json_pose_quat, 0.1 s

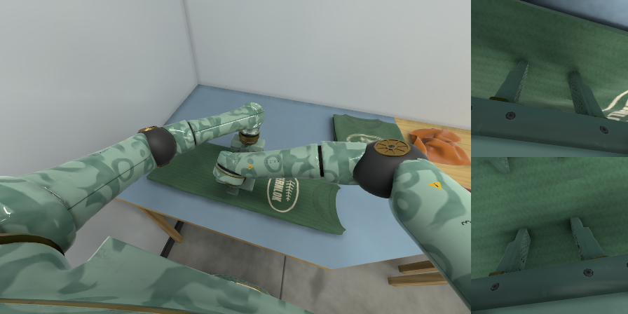R 422 101 839, 30 -1 -95, 0 -100 1, 56. L 515 102 838, -20 -1 -98, -1 -100 1, 56. Base. Head 17 52. Camera 132 22 1383, 59 18 -78, 30 -96 0
{"right": {"position": [0.422, 0.101, 0.839], "rotation": [0.005, 0.988, 0.001, 0.152], "gripper": 0.056}, "left": {"position": [0.515, 0.102, 0.838], "rotation": [0.003, 0.995, -0.004, -0.102], "gripper": 0.056}, "base": [0.000, 0.000, 0.000], "head": [0.301, 0.901]}

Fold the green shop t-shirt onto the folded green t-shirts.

{"right": {"position": [0.423, 0.101, 0.836], "gripper": 0.046}, "left": {"position": [0.515, 0.102, 0.834], "rotation": [0.005, 0.994, -0.004, -0.106], "gripper": 0.046}}
